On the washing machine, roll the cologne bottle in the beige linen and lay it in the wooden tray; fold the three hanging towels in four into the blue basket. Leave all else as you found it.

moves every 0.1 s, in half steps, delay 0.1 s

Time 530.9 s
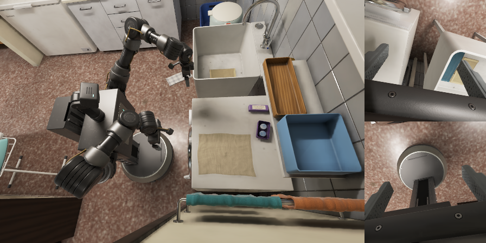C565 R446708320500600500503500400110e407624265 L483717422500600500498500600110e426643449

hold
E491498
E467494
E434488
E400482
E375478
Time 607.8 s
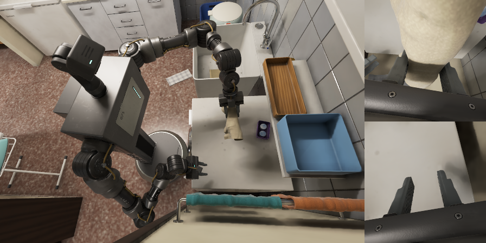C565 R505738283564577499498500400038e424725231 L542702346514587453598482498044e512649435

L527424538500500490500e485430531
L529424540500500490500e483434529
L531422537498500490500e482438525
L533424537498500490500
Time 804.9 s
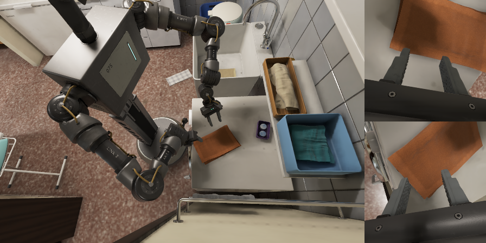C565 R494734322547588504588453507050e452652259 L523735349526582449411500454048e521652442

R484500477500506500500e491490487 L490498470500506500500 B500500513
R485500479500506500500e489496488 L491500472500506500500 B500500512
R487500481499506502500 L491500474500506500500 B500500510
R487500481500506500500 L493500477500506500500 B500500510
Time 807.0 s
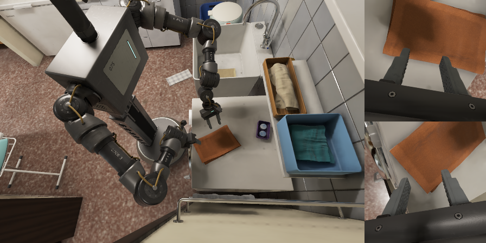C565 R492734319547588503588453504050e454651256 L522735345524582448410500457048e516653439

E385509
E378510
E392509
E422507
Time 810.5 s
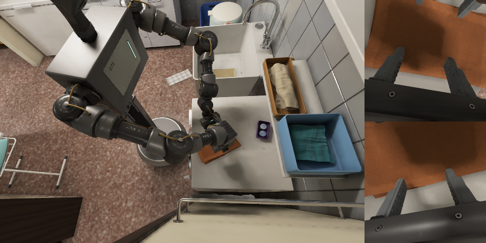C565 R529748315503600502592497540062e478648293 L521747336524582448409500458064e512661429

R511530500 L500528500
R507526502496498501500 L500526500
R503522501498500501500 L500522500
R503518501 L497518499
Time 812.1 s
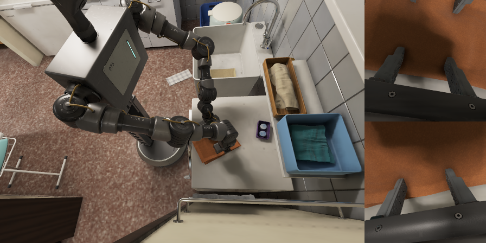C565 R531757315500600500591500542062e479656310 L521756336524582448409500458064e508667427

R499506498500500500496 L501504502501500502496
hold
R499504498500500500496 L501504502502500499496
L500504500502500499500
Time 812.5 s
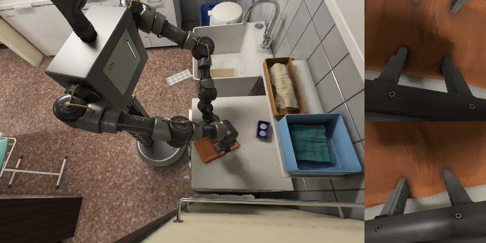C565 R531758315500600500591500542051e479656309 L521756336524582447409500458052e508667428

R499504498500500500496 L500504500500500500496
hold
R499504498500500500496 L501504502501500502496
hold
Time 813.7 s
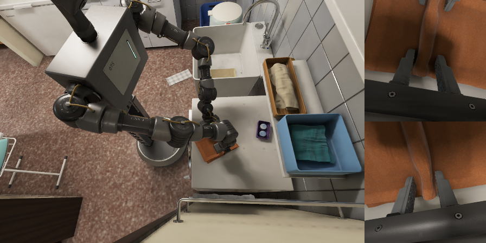C565 R531758315500600500591500542028e479656309 L521756336524582448409500458029e508667428

R500504500500500500496 L501504502500500500496
hold
R499506498500500500496 L501504502501500502496
hold
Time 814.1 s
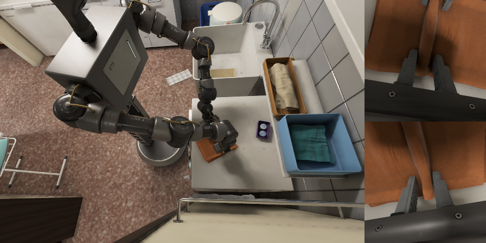C565 R531757315500600500591500542021e479656309 L521756336524581447409500458022e508667428

R497504499500500500496 L500504500503500501496
hold
R499504498500500500496 L500504500500500500496
L500504500500500500500
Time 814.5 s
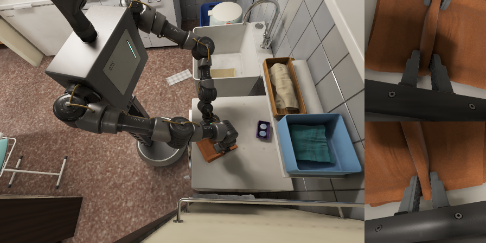C565 R531758315500600500591500542015e479656308 L521756336524582448409500458015e508667427

R499504498501500502496 L501504502500500500496
hold
L501504502502500499496
hold
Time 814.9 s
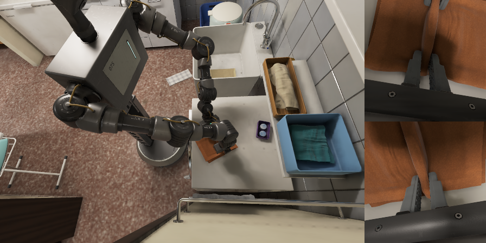C565 R531757315500600501591500542014e479656310 L521756336524582447409500458012e508667428

R497506499500502500496
hold
L501504502501500502497
L501504502501500502497
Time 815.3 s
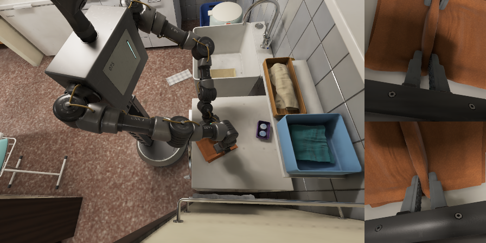C565 R531758315500600501591500542013e479656310 L521756336524582448409500458012e508667427

L501504502500500500497
L500504500500500500497
L500504500500500500497
R499504498 L501504502503500501497
R499498498500500500500 L503498501502500499497
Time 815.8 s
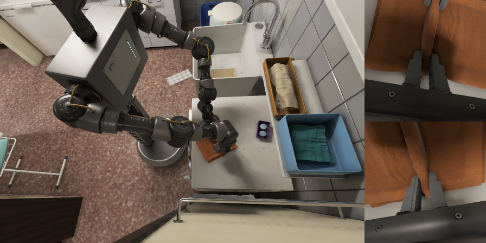C565 R531758315500600501591500541013e479656309 L521756336524582447409500458012e508667428

R501490497 L504488500
R504476499501500497500 L506474500501500497497
R508462499501500497506 L508462499503500497497
R510448498502500495500 L509452501502500495497
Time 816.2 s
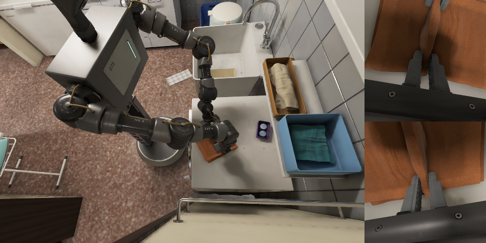C565 R531756315501600501591499542013e479654306 L521754336525582448409501458012e509665428

R510444498502500495500 L511444500504500494500
R513440499504500494500e504452451 L513440499504500494500
R514442499504500494500 L514442499504500494500
R514448499502500495500 L515448500502500495500
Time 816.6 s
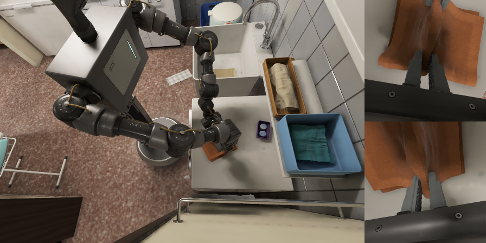C565 R534745315504600502591495542013e480646297 L523744336527582450409505458012e512659428

R515454500502500493500 L518454502502500495500
R520460501502502493500 L522460502502502495497
R522464502502506493500 L529464503502506493500
R529466503502512493500 L538464504502512493500
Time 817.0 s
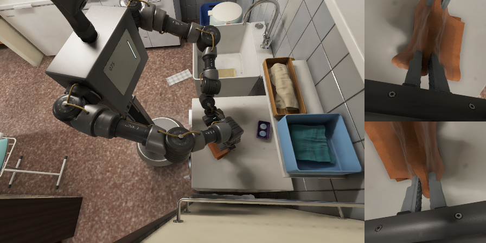C565 R537736314508600504591491541013e480640291 L527735336530582451409509459012e515653429

R534466504503518492500 L548466507503518490500
R538468504503524490500 L557466508503524490500
R538468504503526490500 L559470509503526490500
R536472505501526491500 L560472511503526492500
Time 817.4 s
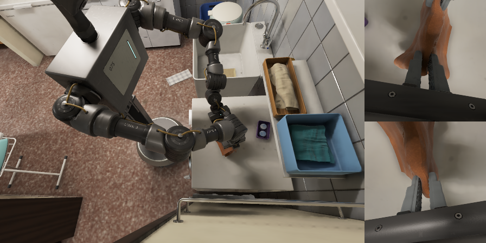C565 R543730315514599504594485531013e481637292 L536728337530581449406515469012e518646431

R536472505502526493500 L558472511502526493500
R535476506502524493500 L553476509502526493500
R529480503502522493500 L547480509502522493500
R520488503502516495500 L533486506500516496500
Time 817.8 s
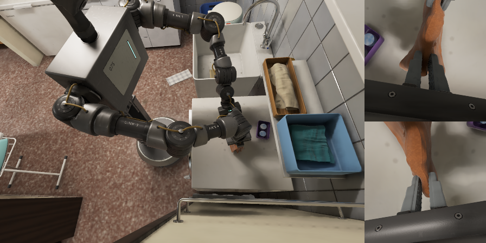C565 R550724316520598502597480514012e482635296 L547723339524580445403520486012e519640433

R515492500500512496500 L523490504500510496500
R508496499501506497500 L510496503501506497500
L503498501
hold
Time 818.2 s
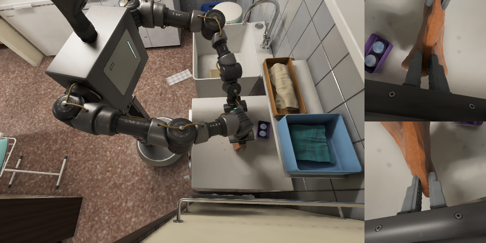C565 R553722316523597501597477505012e483635298 L552721340522580444403523494012e520638433

L500500500
hold
hold
hold
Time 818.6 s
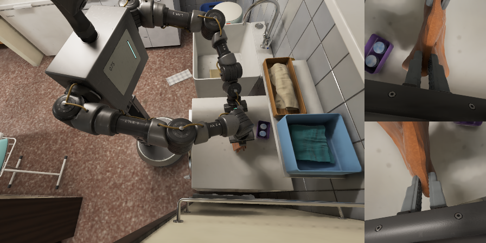C565 R553722316523597502597477505012e483635297 L552721340522580444403523495012e520638433

hold
hold
hold
hold
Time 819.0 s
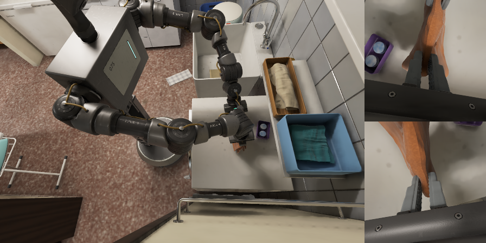C565 R553723316523597502597477505012e483635297 L552721340522580444403523495012e520638433

hold
hold
hold
hold
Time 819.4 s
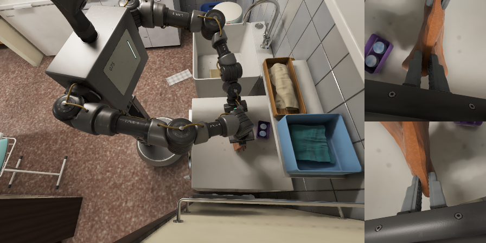C565 R553723316523597502597477505012e483635297 L552721340522580444403523495012e520638433

hold
hold
hold
hold
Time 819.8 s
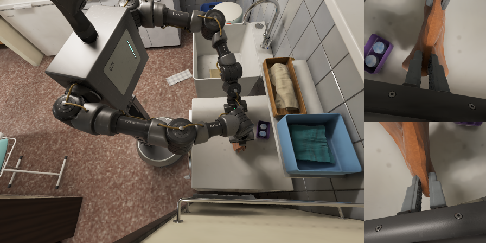C565 R553723316523597502597477505012e483635297 L552721340522580444403523495012e520638433

hold
R500504500 L500504500
R500510500499500498500 L500510500501500497500
R500518500500500494500 L498518501500500496500
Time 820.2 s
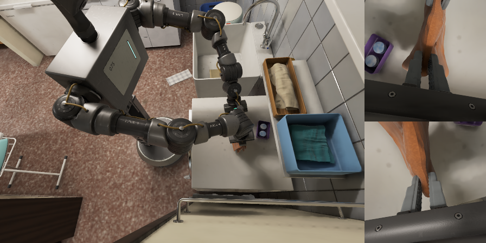C565 R553723316523597502597477505012e483635298 L552721340522580444403523495012e520638433

R500522500501500491500 L498522501499500492500
R498524501501500491500 L498524501501500491500
R497522499501500491500 L498522501501500491500
R496518500501500491500 L496520500501500491500
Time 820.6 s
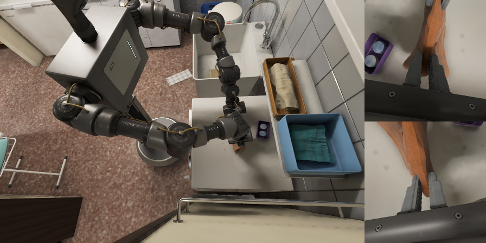C565 R553727316527596502596473505012e481638294 L552725340525579444404527495012e519641433

R491516499502500493500 L491516499499500492500
R485512500500500494500 L485512500501500491500
R480512499499500492500 L481510501502500493500e499504498
R475510501501500491500 L475512501502500493500e499502498
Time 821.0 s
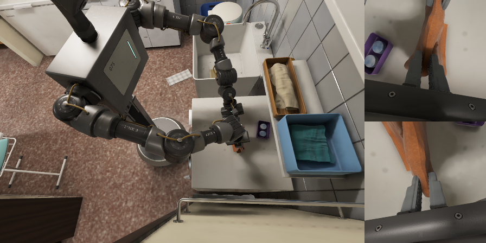C565 R552730316532595502595468505012e479641289 L551728340530577444405532495012e519644433

R472510500502500493500 L472510500500500494500
R471508498502500495500 L470508499500500494500
R470506499500500496500 L470506501500500496500
R470504501 L470504501500500496500
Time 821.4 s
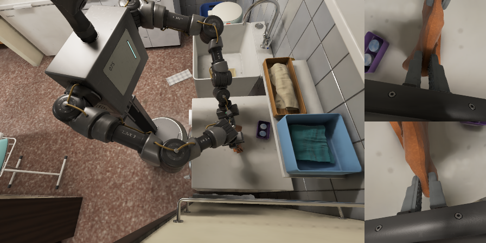C565 R547732316536593502593464505012e476643282 L546731340533576444407536495012e518645433

R468504502499500496500 L468504502
R466504501 L464504501
R461504500501500497500 L462504502499500498500
R460502501e484498472 L460502501
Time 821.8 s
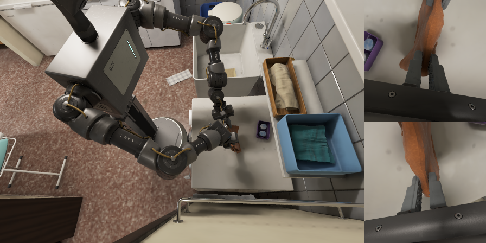C565 R541733316538592502592461505012e472644276 L540731340534576445408538495012e518646434

R457502500 L460502501501500497500
R460502501499500498500 L460502501
R459504499 L460504501501500497500
R461502500499500498500 L461502500
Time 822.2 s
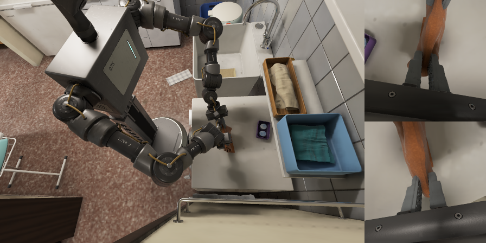C565 R533733316539592502592461505012e469644271 L532732340535575445408539495012e518647434

R465502499 L464502501
R468502502 L468502502
R475502501 L473502502
R481500501 L481500501499500498500
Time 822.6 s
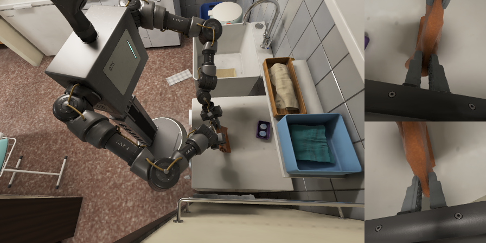C565 R526734316540592502591460505012e466645267 L525732340536575445409540495012e517649434

R487500501 L487500501
hold
hold
hold
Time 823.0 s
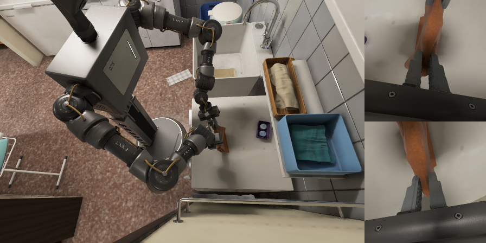C565 R523734317540592502591460505012e465646266 L522733341537575444409541495012e517649434

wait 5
R496502501499500498500 L496502501
R493506503 L494506502
R487512501501500497500 L488512503
R483516500501500497500 L483516500501500497500
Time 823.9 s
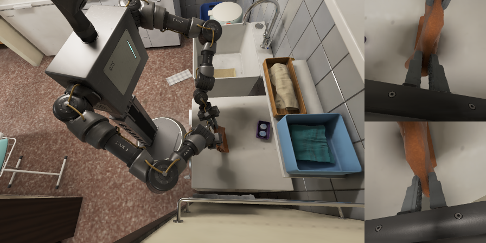C565 R523734317541591502591459505012e465646266 L522733341536575445409541495012e517650434

R480520499 L477520501
R477524501500500496500 L476522499500500496500
R477524501 L477522501
R477524501500500496500 L477524503500500496500
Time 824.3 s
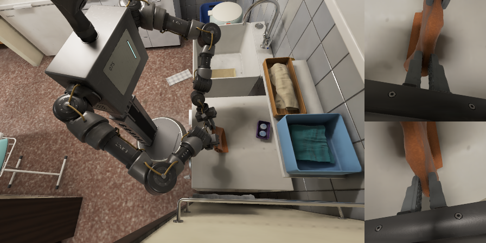C565 R519738317542591503590458505012e463649264 L518737341538574445409542495012e516653433

R478522500500500496500 L477524503500500496500
R477526501500500496500e486516493 L477526503500500494500
R477528501500500494500 L477528501500500494500
R475530501499500492500 L475530501500500494500
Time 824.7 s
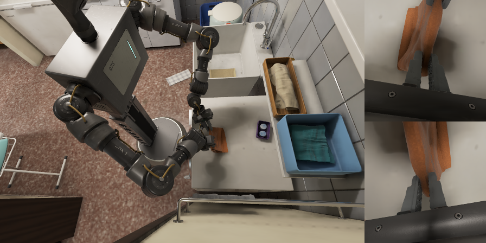C565 R515743317545589503589455505012e460653262 L514741341540573445411545495012e514657431

R474530500501500491500 L477530501501500491500
R477528501501500491500 L477530501501500491500
R478528500502500493500 L478526500501500491500
R481524501500498494500 L481522501500498494500
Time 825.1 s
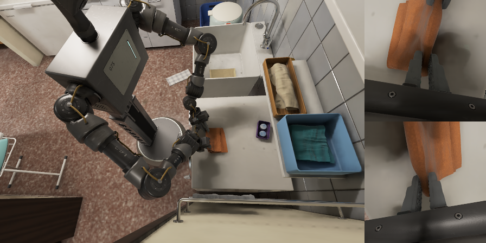C565 R510749317549587503587450504012e455658260 L509747341544571445413550496012e511662428

R486518501500500494500 L486518501500500496500
R490510502500500496500 L490512502500500496500e490516497
R496504500 L496506501
R499502498500500500506
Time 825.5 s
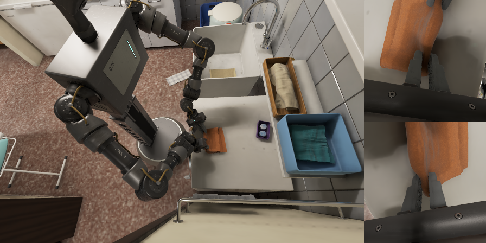C565 R507752317553585503585447505012e452661260 L506751341546570445415553496012e509665426

R500500500
hold
hold
hold
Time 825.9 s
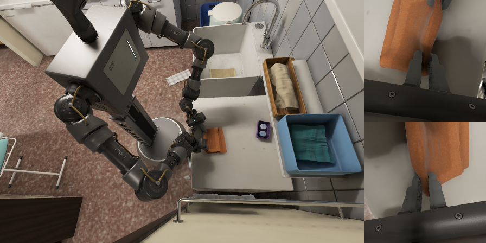C565 R507753317553585503585447505012e452661259 L506751341547569445416553496012e508666426

hold
R497500499500500500516 L496500501500500500516
R494500500 L494500500
R487500501 L487500501
R483500500 L485498500500500500504
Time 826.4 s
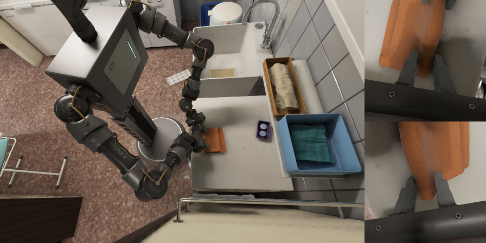C565 R506753317553585503585447505028e452661259 L505751341547569445416553496028e508666426

R480500499501500497500 L480500499
R476500499 L476500499499500498500
R474500500500500496500 L471500498
R471500498e489500489 L471498498500500496500
